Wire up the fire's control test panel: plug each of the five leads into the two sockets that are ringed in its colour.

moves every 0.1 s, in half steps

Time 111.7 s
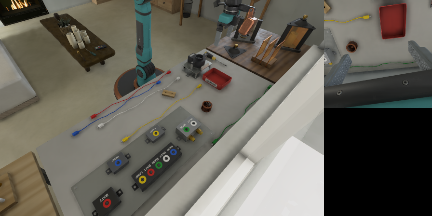C552 R573607441500600500567500574110

R498498501500500500497
R498502496499504498500
R497506488497510493492
R493516473496524485500
R489528455494538476489
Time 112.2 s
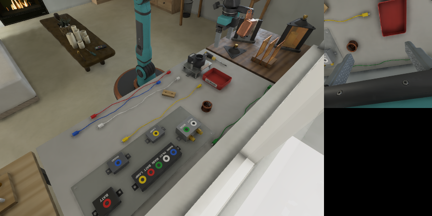C552 R572609438505600498573498569090

R487542434491554469500
R484552418491564465486
R483560403489574463500
R480568393489578463484
R480576382487582469500
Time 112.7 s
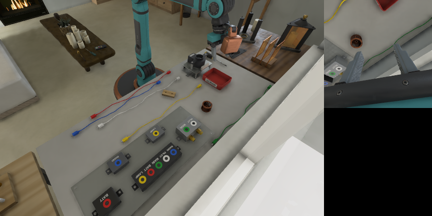C552 R570621419525596485594480528058

R479580374486584471485
R478586366484582478500
R476588362483578486491
R476592358480572493500
R476592358477566503500
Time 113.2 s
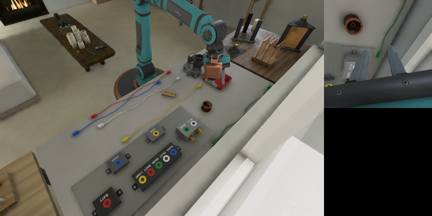C552 R565639391521589461592468477034

R476592358473558514500
R476590358470552522500
R479588363467544529500
R483586373466536532500
R487584388470528530500
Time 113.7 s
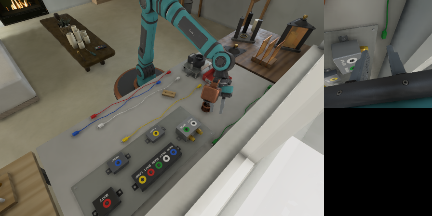C552 R561656365494581442585474454034

R493582407475520524500
R498564434483514516500
hold
hold
R500498500
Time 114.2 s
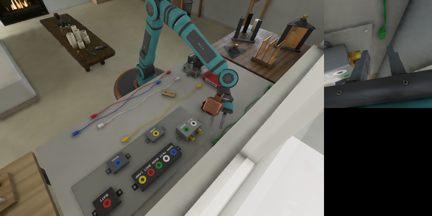C552 R561668352479573435583477448034

hold
hold
R500504496494504502497
R499508487491508504496
R502522473482516508500
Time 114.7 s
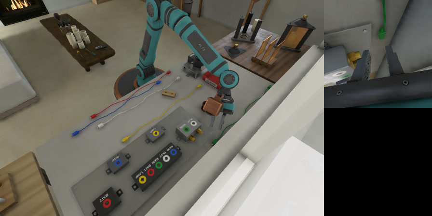C552 R561670350476570433581477447030

R501532462475522508500
R503538455472524510500
R501538456473522507500
R497536462479516507500
R494532470485512506500
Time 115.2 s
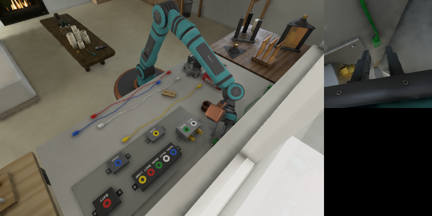C552 R561678341462556427574471440030

R494522481
R495514489
hold
hold
hold
R501498502500500500491
